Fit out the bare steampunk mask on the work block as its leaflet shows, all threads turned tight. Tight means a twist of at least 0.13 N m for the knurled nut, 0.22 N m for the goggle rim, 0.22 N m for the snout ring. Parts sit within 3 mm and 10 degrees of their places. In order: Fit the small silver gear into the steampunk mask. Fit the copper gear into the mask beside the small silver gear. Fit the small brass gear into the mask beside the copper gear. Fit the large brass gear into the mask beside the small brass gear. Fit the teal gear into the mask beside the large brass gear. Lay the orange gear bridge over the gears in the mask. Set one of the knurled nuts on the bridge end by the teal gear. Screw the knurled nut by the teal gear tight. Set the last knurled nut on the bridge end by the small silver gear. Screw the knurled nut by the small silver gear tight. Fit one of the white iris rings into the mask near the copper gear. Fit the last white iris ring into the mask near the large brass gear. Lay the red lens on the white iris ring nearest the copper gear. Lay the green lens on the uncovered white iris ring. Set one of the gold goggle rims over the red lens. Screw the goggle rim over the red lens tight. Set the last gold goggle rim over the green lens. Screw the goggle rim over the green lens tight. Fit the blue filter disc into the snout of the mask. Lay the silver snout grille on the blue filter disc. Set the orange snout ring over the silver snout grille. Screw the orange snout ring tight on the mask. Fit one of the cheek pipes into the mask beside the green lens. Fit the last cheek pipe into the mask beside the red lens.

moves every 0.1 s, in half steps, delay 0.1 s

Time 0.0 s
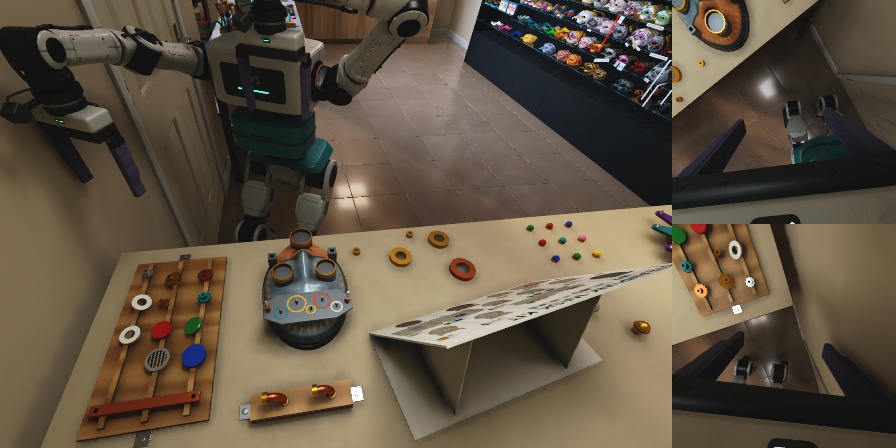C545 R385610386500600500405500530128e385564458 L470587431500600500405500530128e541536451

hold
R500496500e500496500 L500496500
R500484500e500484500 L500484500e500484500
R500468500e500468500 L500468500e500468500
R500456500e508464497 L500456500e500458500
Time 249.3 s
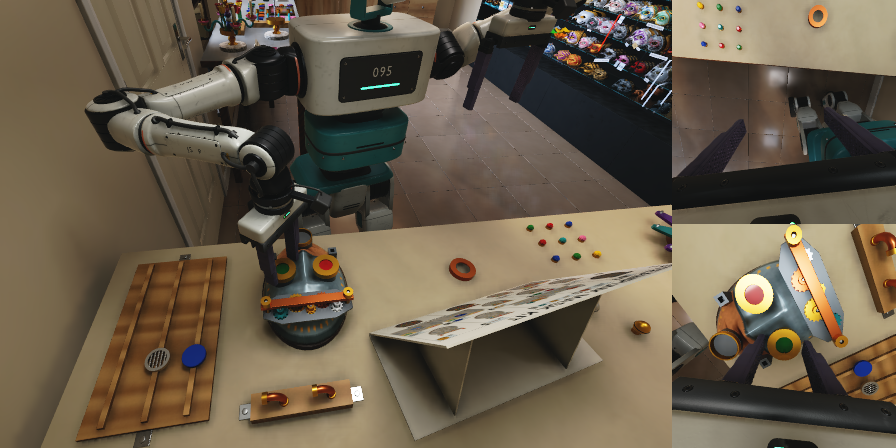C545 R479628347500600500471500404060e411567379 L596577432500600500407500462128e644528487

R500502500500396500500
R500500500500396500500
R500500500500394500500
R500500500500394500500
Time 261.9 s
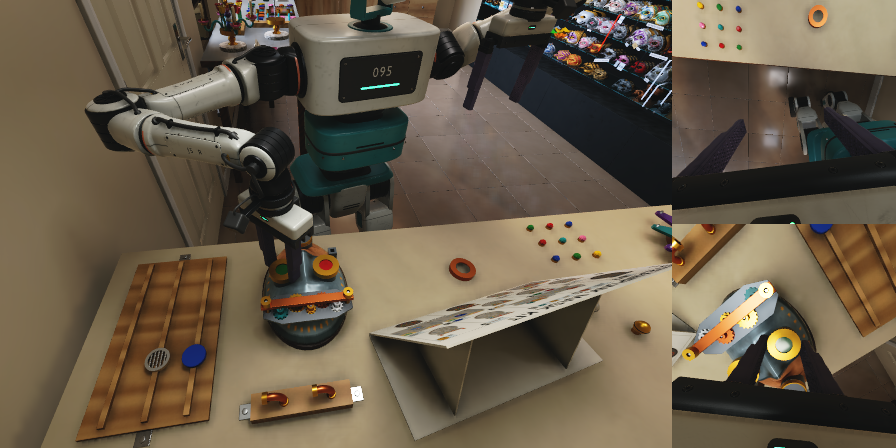C545 R479629347500600500428500569054e411568379 L596577432500600500407500462128e644528487

R500500500500538500500
hold
R500500500500504500500
hold
R500500500500504500510
R500500500500504500508
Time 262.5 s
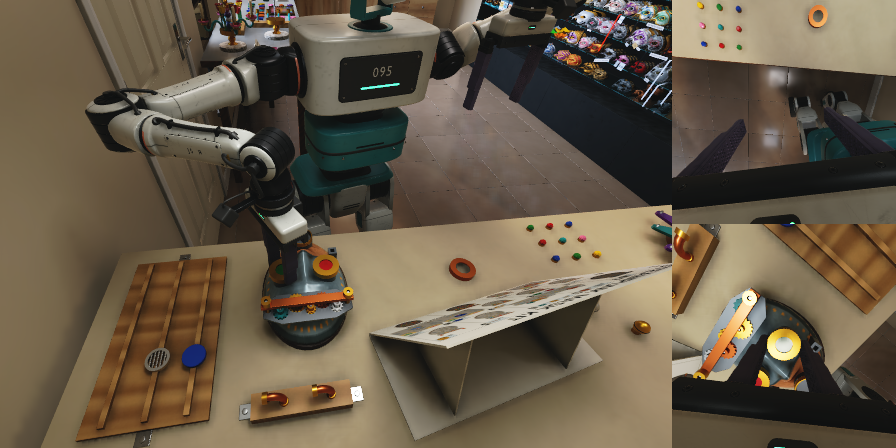C545 R479629347500600500440500580053e411568379 L596577432500600500407500462128e644528487

hold
hold
hold
hold
R500498500
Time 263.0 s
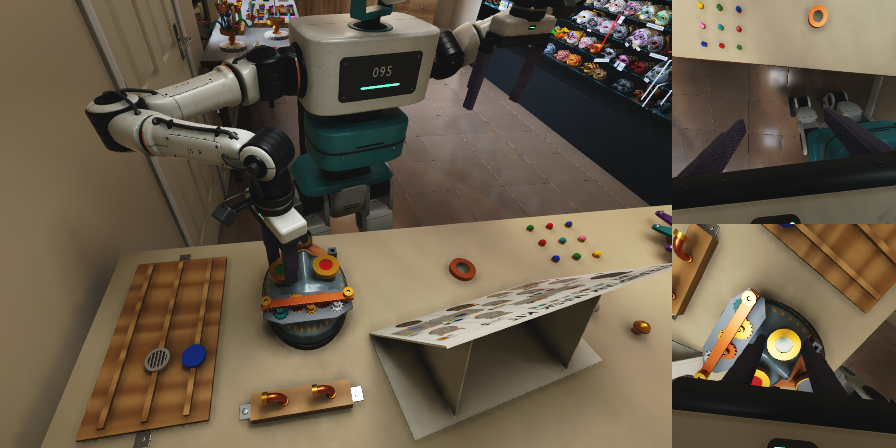C545 R479629347500600500441500581061e411568379 L596577432500600500407500462128e644528487

R500482500e500486498
R500464500500500500491
R498460498
R496468496500502500500
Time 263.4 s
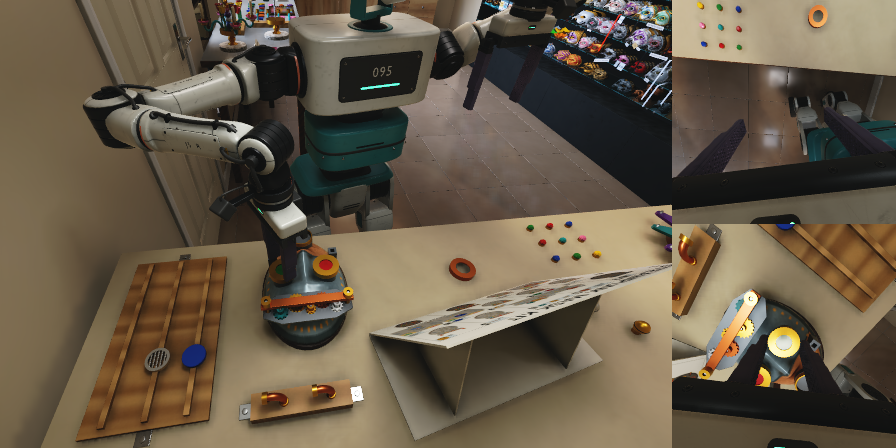C545 R479624347500600500441500581052e412565379 L596577432500600500407500462128e644528487

R489480487500504500500
R478488478500506500500
R465494467500510500500
R458496460500514500500
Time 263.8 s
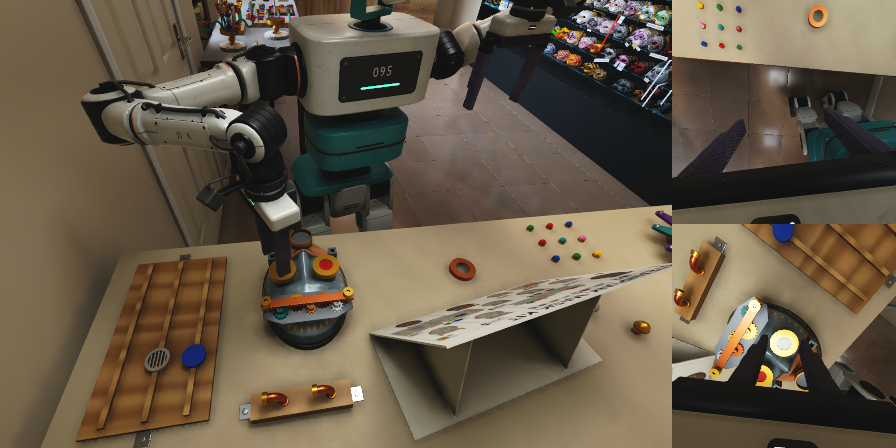C545 R475619343500600500444500583052e410565380 L596577432500600500407500462128e644528487

R463500465500512500500
R469502473500510500500
R463506465500514500500
R451512452500518502500
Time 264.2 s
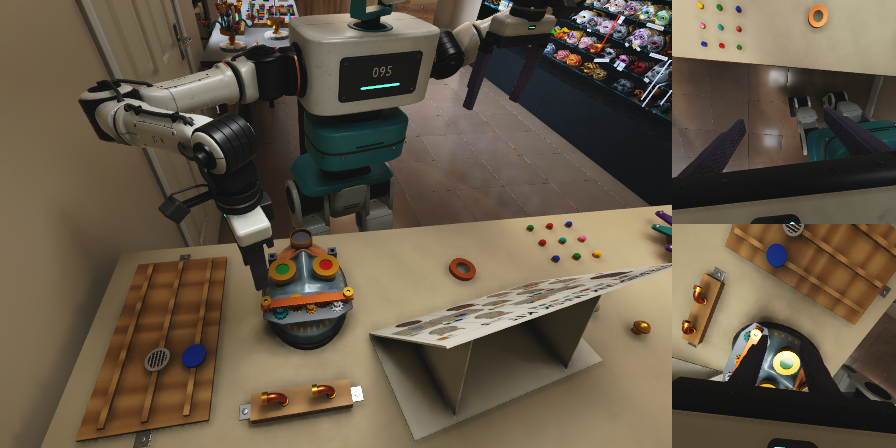C545 R467619336500600500452500588052e409565381 L596577432500600500407500462128e644528487

R441526443500522502500
R436540440498526500500
R436554440498528500500
R440560441498526500500
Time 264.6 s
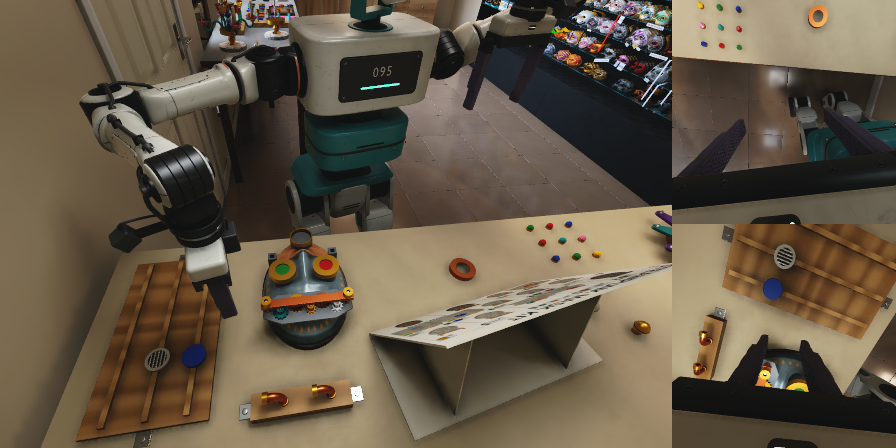C545 R454626323500600501469499595052e408567382 L596577432500600500407500462128e644528487

R447560447498520500500
R454556454498516500500
R469544469e507504493
R484532483498502502500
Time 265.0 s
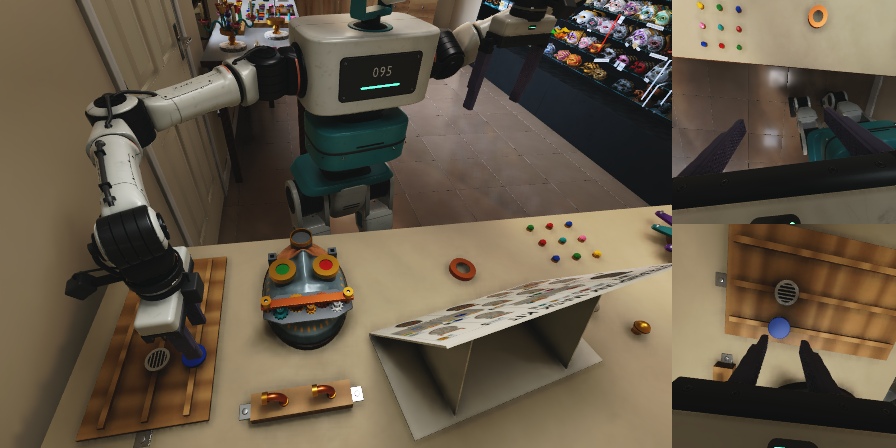C545 R442639312501600501484499599052e411570380 L596577432500600500407500462128e644528487

R493516493
hold
hold
hold
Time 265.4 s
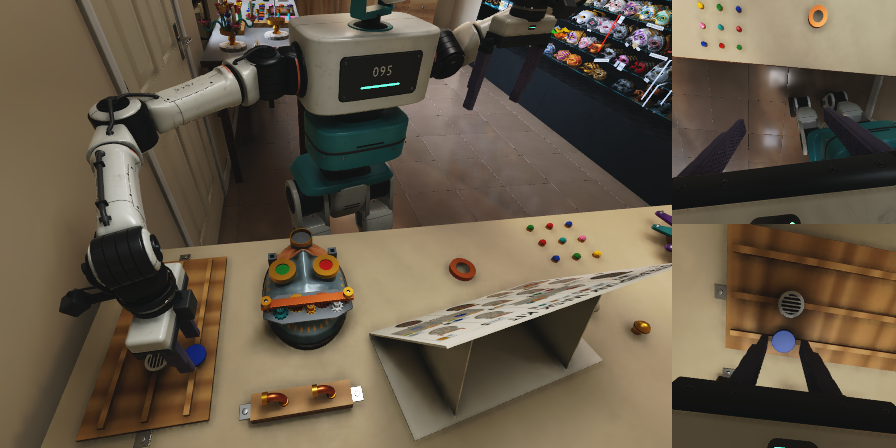C545 R441642311500600500484500599052e411570379 L596577432500600500407500462128e644528487

R502510500500502500500
R502520500
R502522500
R502516500
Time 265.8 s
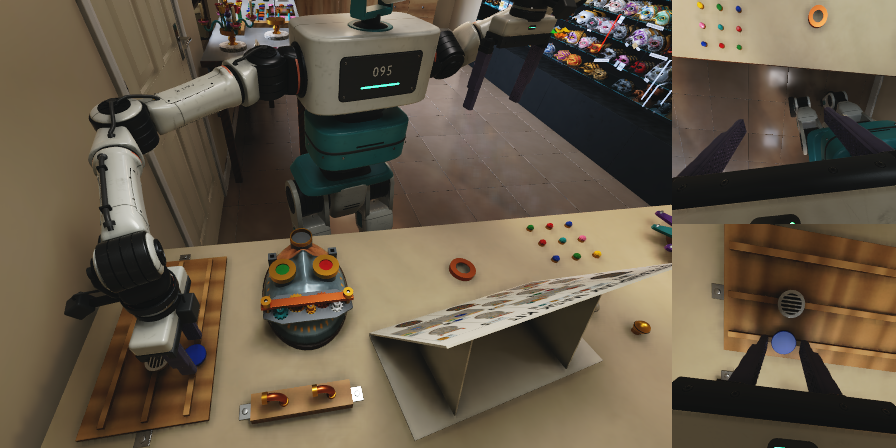C545 R441646311500600500485500599052e411571379 L596577432500600500407500462128e644528487

R502510500
R500504500
hold
R500500500500500500485
hold
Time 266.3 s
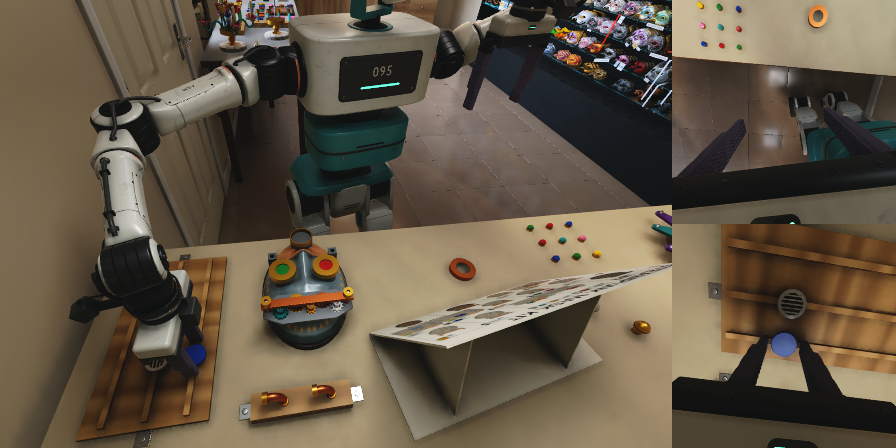C545 R442647311500600500485500599052e412572379 L596577432500600500407500462128e644528487

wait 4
R500500500500500500494
hold
hold
R500480500
